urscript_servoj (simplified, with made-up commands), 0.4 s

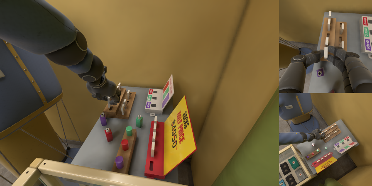R joints 129 15 -132 129 -9 15 -170, 476 161 958, -23 53 -82, 96 27 -10, 4, tips 0 -13 175, 15 13 178, -15 14 178. Torso joints 608. Camera 792 -250 1308, -30 78 -54, 94 35 -2
servoj([2.2472, 0.2533, -2.2987, 2.2594, -0.1534, 0.2534, -2.9629])
rq_move(249)
set_thumb([0.000, -0.013, 0.175])
set_index([0.015, 0.013, 0.178])
set_middle([-0.015, 0.014, 0.178])
set_torso([0.608])

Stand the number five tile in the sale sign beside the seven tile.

servoj([2.3475, 0.2598, -2.2653, 2.2336, -0.2491, 0.3552, -2.6148])
rq_move(255)
set_thumb([0.000, 0.010, 0.163])
set_index([0.015, -0.008, 0.169])
set_middle([-0.015, -0.006, 0.168])
